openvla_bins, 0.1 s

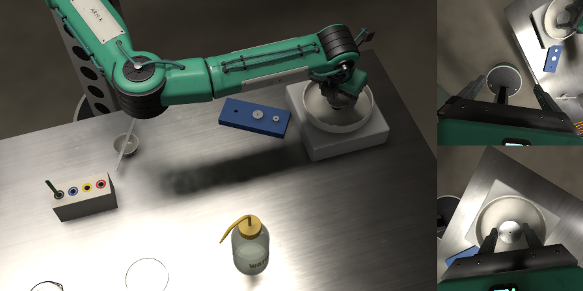R 267 -109 1257, 21 35 91, 82 44 -36, 56. L 131 -441 1220, 6 55 83, -42 77 -48, 110. Camera 1097, -6 -55 -83

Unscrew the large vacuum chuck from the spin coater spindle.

128 128 128 129 143 149 131 128 128 128 128 128 128 255
